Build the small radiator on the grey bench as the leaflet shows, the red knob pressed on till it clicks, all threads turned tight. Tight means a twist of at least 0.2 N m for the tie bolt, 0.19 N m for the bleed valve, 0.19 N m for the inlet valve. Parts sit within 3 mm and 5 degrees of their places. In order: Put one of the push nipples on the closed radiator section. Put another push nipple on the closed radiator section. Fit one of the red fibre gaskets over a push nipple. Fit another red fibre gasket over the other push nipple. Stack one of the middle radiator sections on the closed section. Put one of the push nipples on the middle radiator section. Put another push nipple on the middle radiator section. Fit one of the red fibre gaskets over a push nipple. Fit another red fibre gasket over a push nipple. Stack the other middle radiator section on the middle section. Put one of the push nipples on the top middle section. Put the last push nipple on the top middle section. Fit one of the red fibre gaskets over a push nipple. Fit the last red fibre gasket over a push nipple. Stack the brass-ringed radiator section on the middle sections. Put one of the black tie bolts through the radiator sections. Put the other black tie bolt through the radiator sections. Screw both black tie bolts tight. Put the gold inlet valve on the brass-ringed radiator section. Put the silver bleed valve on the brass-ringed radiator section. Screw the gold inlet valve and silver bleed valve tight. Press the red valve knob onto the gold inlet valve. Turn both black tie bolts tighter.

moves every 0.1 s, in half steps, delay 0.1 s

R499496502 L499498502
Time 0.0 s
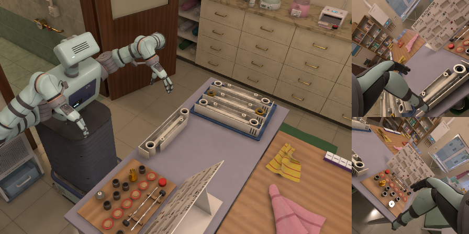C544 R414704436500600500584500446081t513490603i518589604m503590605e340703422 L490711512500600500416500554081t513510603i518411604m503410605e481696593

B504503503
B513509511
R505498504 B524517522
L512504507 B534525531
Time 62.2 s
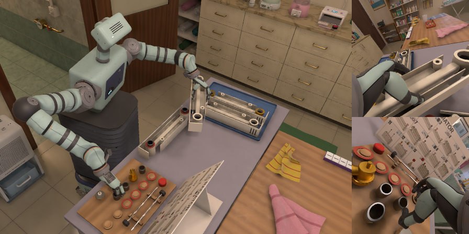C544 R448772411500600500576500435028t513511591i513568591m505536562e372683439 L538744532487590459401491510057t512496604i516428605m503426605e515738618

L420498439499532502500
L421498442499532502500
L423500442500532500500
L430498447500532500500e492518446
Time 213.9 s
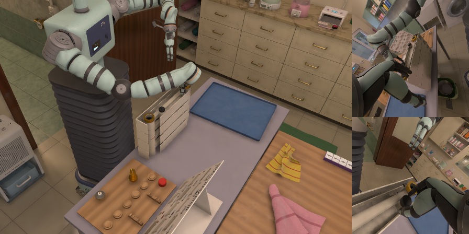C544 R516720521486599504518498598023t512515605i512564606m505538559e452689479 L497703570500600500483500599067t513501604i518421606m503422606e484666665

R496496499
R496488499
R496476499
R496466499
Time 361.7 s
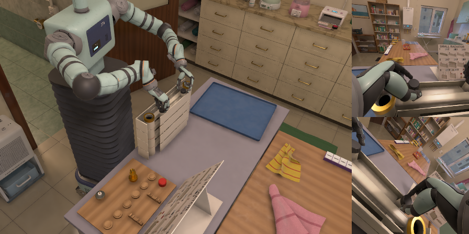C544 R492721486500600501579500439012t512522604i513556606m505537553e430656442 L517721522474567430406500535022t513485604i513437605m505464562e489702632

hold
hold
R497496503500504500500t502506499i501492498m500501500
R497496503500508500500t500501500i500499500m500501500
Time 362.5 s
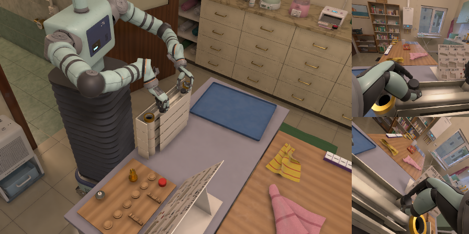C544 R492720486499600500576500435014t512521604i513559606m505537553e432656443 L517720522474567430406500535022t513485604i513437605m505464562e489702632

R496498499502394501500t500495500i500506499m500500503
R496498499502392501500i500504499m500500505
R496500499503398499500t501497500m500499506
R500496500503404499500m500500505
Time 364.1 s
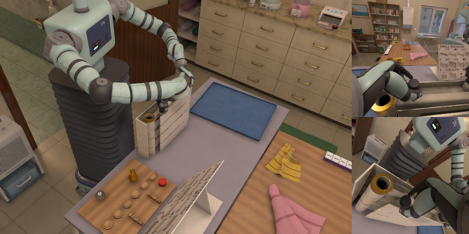C544 R493720486500600501441499581017t513518604i513560605m505537562e439668450 L517721522474567430406500535022t513485604i513437605m505464562e489702632

R494498500497520501500t500498500i500496500
R496498501498560499500t500503499i500496499e465500466
R498498499500594500500t501509499i501492499m500500498
R498496499501606498500t501513498i501490497m500500497
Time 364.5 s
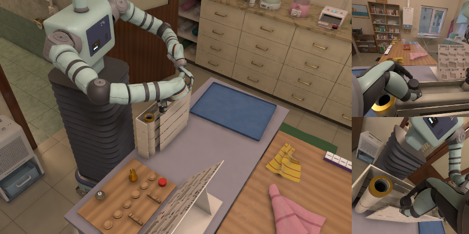C544 R492721486500600499458501591015t513518604i513556605m505537562e436667447 L517720522474567430406500535022t513485604i513437605m505464562e488702632

R496498499501608498500t501511498e425480447
R496498499501610498500t502511498i501489497m500500497
R498496499498608499500i501490497m500500497
R501496498500602500500
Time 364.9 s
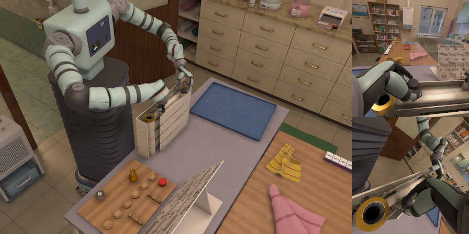C544 R492721486499600499538501593012t511522604i513556605m505537559e421663436 L516720522474567430406500535022t513485604i513437605m505464562e489702632

R501498498501598498500t503508498m500500497
R501498498501594498500
R499496496501594498500
R500496494499600497500t500506498m500500498
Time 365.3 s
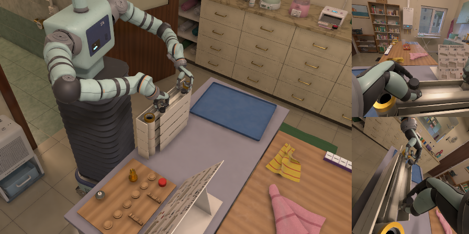C544 R492721487498600499591502542010t514524604i514555605m505537556e416655434 L517720522474567430406500535022t513485604i513437605m505464562e489702632

R501496492497606497500m500500498
R498496493499610496500t499506499
R495496492499610497500m500501498
R494496494496580499500
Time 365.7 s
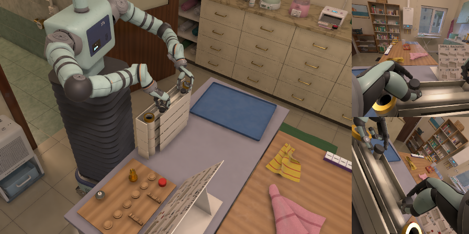C544 R493721487499600501594501465010t514524604i514555605m505537554e425656438 L517720522474567430406500535022t513485604i513437605m505464562e489702632

R493496495496536499500
hold
hold
R494496498500500500500
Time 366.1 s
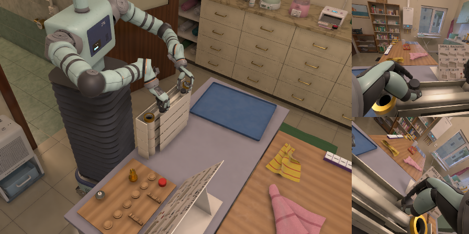C544 R493720487500600500576500434012t512522604i514556605m505538553e432655443 L517721522474567430406500535022t513485604i513437605m505464562e489702632

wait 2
Rt503509498
hold
R494498498500502500500t501505499i500494499
R492498497500504500500t500501500i500499500
Rt499499500i500501500
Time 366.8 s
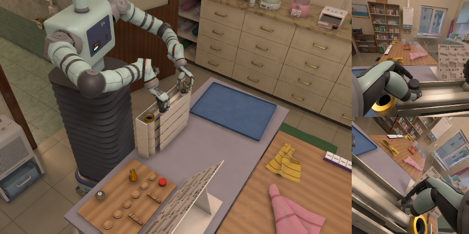C544 R493720487500600500575500434012t513522604i514556605m505538553e433655444 L517720522474567430406500535022t513485604i513437605m505464562e489702632

R492498497498498499500t499498500i500501500
R494498500498490499500t499497500i500501500
R497498501500482500500t500497500i500502500
R498496499506480496500t500495500i500504500m500499503
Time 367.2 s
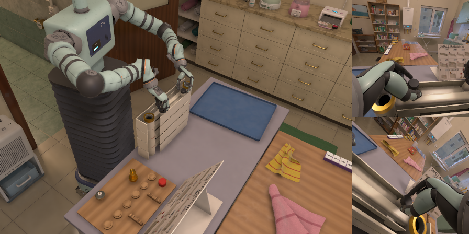C544 R492720486500600500577500436016t512520604i513559606m505538553e432655443 L517720522474567430406500535022t513485604i513437605m505464562e489702632

R493496495517484489500i500505499m500499506
R492498493523486485500i500503500m500499507
R494498494525488484500m500499506
R495498496527488484500m500500504
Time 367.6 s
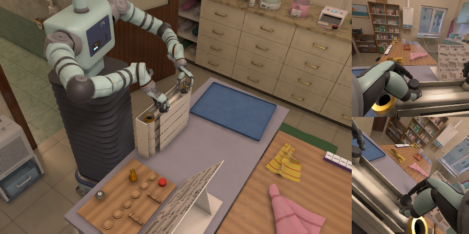C544 R492720486506599510585500447021t512516604i513564605m505537558e423658437 L517720522474567430406500535022t513485604i513437605m505464562e489702632

R495498496529488485500t501500500m500500503
R497498497528488487500
R496498499528490487500
R496500499528490487500i499499500
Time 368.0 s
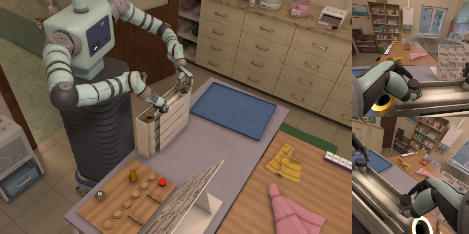C544 R492720485515594532589501455022t513516604i513564606m505536562e411661432 L517720522474567430406500535022t513485604i513437605m505464562e489702632

R497500497528488487500
R499500497528488487500
R498500499530488487500
R498500499529488489500
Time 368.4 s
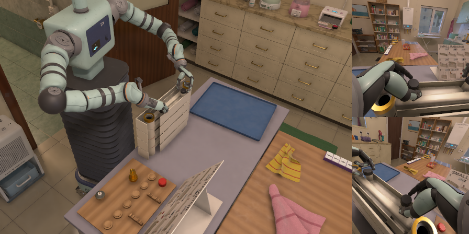C544 R492721485520583552593500463021t513516604i512563606m505536562e403664430 L517720522474567430406500535022t513485604i513437605m505464562e489702632

R498500499529490491500
R498500499524492492500
R498498499512496496500
hold
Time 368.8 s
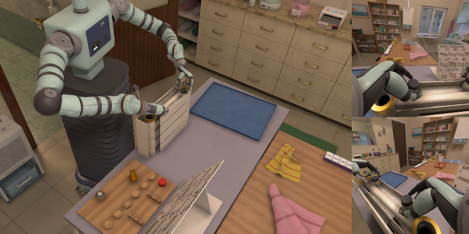C544 R492721485521568570596500471021t513516604i512563606m505536562e399665429 L517720522474567430406500535022t513485604i513437605m505464562e489702632

hold
hold
hold
R502498505500498500500t500501500i500499500 L499498502t500497500i500503500
R504498508t500503500i500496500 L501500503t501491499i501510499m500500499
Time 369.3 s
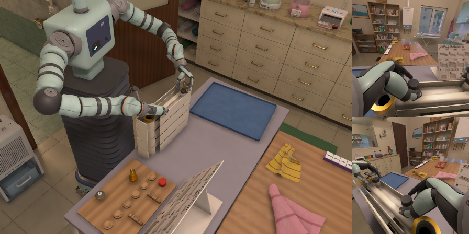C544 R491721485521567571596500471021t513516604i512563606m505536562e399664429 L517720522474567430406500535022t513485604i513437605m505464562e489702632

Rt500505500i500494500 Lt500495500i500505500m500500501
Ri500494500 Lt500496500i500505500
R499496502t500504500i501494500 Lt499500500i500502500
Rt500504500i501498500 Lt500489497i501512496m500500498
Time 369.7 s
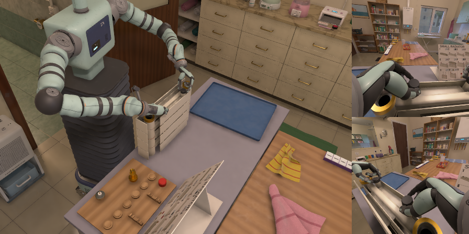C544 R492721486520567571596500472015t513519604i512559606m505536562e401664429 L517721522474567430406500535014t513480604i513442606m505464562e489702632

Rt500504500 Lt502479493i503522492
Rt500505499i501492498 Lt503474491i504526489m500500497
Rt501515495i502481494m500500498 Lm500500497
Rt502525491i504472489m500500497 Lt502475490i504526489
Rt503527489i505471487 Li504526489m500500497
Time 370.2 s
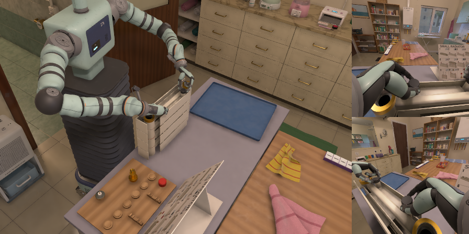C544 R493721485520567571596500472011t513522604i513556605m506536561e401664429 L517721522474567430406500535011t513477604i513444605m505464559e489702632

R496498505500502500500m500500497 L497496501500502500500t502475490
R494498506500516500500t503527489m500500497 L497496501500516500500m500500497
R494498506500530500500 L500498500500532500500
R494498504501538498500m500500497 L502498501500538500500
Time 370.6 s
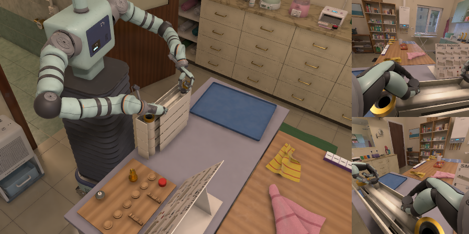C544 R492721486526568569593501464010t512523604i512556605m506536558e398668429 L517721522468567433410500543011t513477604i513444605m506464556e490700633

R494498504501540498500 L502498501500538500500m500500498
R494498504500540500500e493556512 L502498501501538498500
R494498504500540500500t505526490m500500498 L502498501501538498500
R494498504501540498500 L503496499500538500500
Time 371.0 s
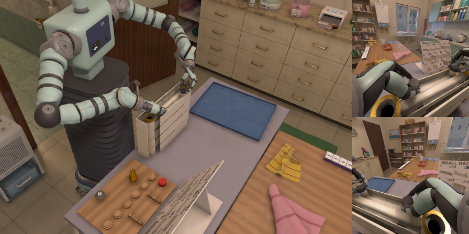C544 R492721486545567559579501439010t511523604i512556605m506536555e394682431 L517721522450567445426500567011t514477604i513444605m506464554e495690631

R494498504501538498500 L501496498500536500500m500499499
R494498504498524499500t506526490m500501499 L498496499500524500500
hold
L497496503
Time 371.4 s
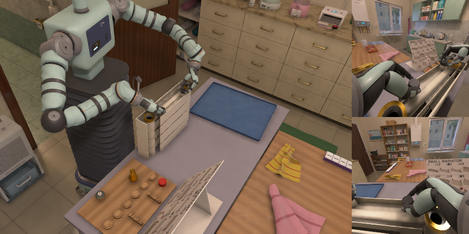C544 R492721486557567548565500424010t511523604i513556606m506537554e395692435 L518721521440567457442500581012t514477604i513445605m506463553e496691625

hold
R497498501
hold
R497498501500502500500
hold
Rt505520494i504478492 Lt500480494i503520493
Rt501507498i501492498 Lt500493498i501507498
Rt500499500i499500500 Lt500501500i500499500
Rt499499500i498501500 Lt500501500i500499500
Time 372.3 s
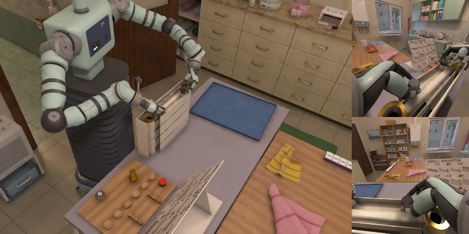C544 R492721486557567548564500423012t512523604i514556606m506537553e395693435 L518721521440567457441500581013t514478604i513444605m506463553e496691625

Rt499498500i499502500 Lt500502500i500499500
Rt500498500i500502500 L497496501t500502500i500499500
Rt500496500i500505499m500500501 Lt500504500i500497500
Rt501496500i500504499m500499505 Lt500503500
Ri500502499m500500505
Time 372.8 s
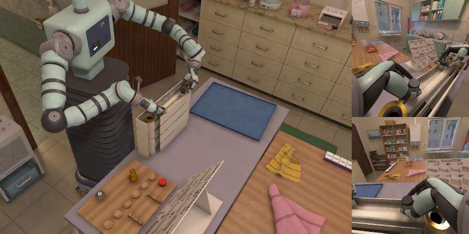C544 R492721486557567547564500423018t511519604i512561605m506537554e396693435 L518721522440567457442500581018t514481604i513440605m506463553e496691624

Rt501499500m500500505 Lt499501500m500501504
Rm500500505 Lm500501506
Lm500501506
Lm500500505
